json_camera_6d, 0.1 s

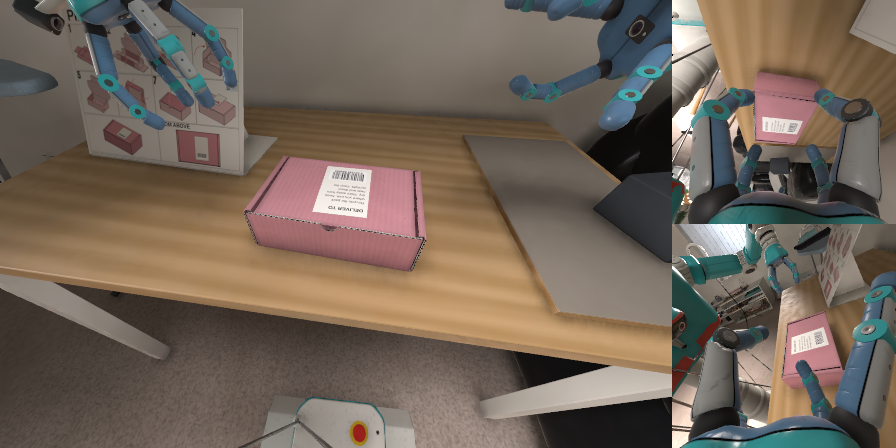R 191 -161 209, -98 14 15, 20 42 89, 47, tips 0 -31 123, 96 0 108, 0 29 123, -94 0 110. L -170 -151 265, 34 66 67, -64 -36 68, 86, tips 0 50 123, 49 0 124, 0 -49 124, -49 0 124. Base. Head 5 46. Camera 1026, 0 -69 -72
{"right": {"position": [0.191, -0.161, 0.209], "rotation": [-0.061, -0.898, 0.436, 0.199, 0.417, 0.887], "gripper": 0.047, "thumb": [0.000, -0.031, 0.123], "index": [0.096, 0.000, 0.108], "middle": [0.000, 0.029, 0.123], "ring": [-0.094, 0.000, 0.110]}, "left": {"position": [-0.170, -0.151, 0.265], "rotation": [-0.685, 0.665, -0.297, -0.642, -0.359, 0.677], "gripper": 0.086, "thumb": [0.000, 0.050, 0.123], "index": [0.049, 0.000, 0.124], "middle": [0.000, -0.049, 0.124], "ring": [-0.049, 0.000, 0.124]}, "base": [0.000, 0.000, 0.000], "head": [0.090, 0.803]}

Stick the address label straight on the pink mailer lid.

{"right": {"position": [0.197, -0.148, 0.196], "rotation": [-0.062, -0.898, 0.436, 0.198, 0.417, 0.887], "gripper": 0.089, "thumb": [0.000, -0.052, 0.123], "index": [0.096, 0.000, 0.108], "middle": [0.000, 0.051, 0.123], "ring": [-0.097, 0.000, 0.107]}, "left": {"position": [-0.177, -0.140, 0.249], "rotation": [-0.685, 0.664, -0.298, -0.642, -0.358, 0.678], "gripper": 0.100, "thumb": [0.000, 0.056, 0.123], "index": [0.056, 0.000, 0.123], "middle": [0.000, -0.056, 0.123], "ring": [-0.056, 0.000, 0.123]}, "base": [0.000, 0.000, 0.000], "head": [0.089, 0.803]}
